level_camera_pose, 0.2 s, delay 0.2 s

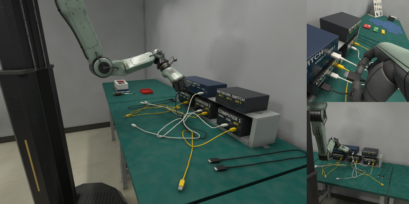R 168 252 978, 36 93 9, 36 -5 -93, 5, tips 24 39 128, 28 73 130, 8 55 76, -13 52 67. Base. Camera 1211, -1 30 95, 100 2 0
R542563494536593509536495407005t500500500i500500500m500500500r500500500 B500500500

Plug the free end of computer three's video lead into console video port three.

R552565498537593503524494403000t502517491i500483490m500500499r500499500
